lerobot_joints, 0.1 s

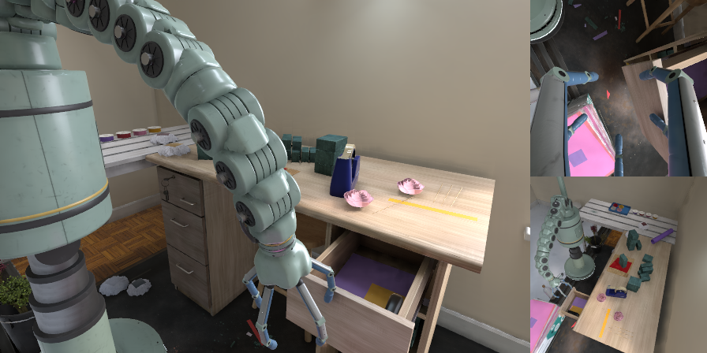R joints 67 36 9 5 30 17 -30, 234 -555 78, 31 0 -95, 29 -95 10, 128, tips 0 -70 191, 67 -22 191, 41 57 191, -41 57 191, -67 -22 191. Torso joints 226. Camera -151 -786 523, 74 58 -34, 62 -78 0
{"j1.pos": 66.7, "j2.pos": 36.1, "j3.pos": 8.7, "j4.pos": 5.5, "j5.pos": 29.7, "j6.pos": 17.4, "j7.pos": -29.8, "grip.pos": 70, "thumb_x.pos": 0.0, "thumb_y.pos": -69.9, "thumb_z.pos": 191.0, "index_x.pos": 67.3, "index_y.pos": -21.9, "index_z.pos": 191.1, "middle_x.pos": 41.1, "middle_y.pos": 56.6, "middle_z.pos": 191.2, "ring_x.pos": -41.2, "ring_y.pos": 56.7, "ring_z.pos": 191.2, "little_x.pos": -67.1, "little_y.pos": -21.8, "little_z.pos": 191.0, "t1.pos": 225.8}

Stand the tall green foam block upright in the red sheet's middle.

{"j1.pos": 66.6, "j2.pos": 36.3, "j3.pos": 8.6, "j4.pos": 5.3, "j5.pos": 29.7, "j6.pos": 17.5, "j7.pos": -29.3, "grip.pos": 70, "thumb_x.pos": 0.0, "thumb_y.pos": -70.0, "thumb_z.pos": 191.0, "index_x.pos": 67.9, "index_y.pos": -22.4, "index_z.pos": 191.1, "middle_x.pos": 40.8, "middle_y.pos": 57.1, "middle_z.pos": 191.2, "ring_x.pos": -40.8, "ring_y.pos": 57.2, "ring_z.pos": 191.2, "little_x.pos": -67.3, "little_y.pos": -22.2, "little_z.pos": 191.0, "t1.pos": 225.7}
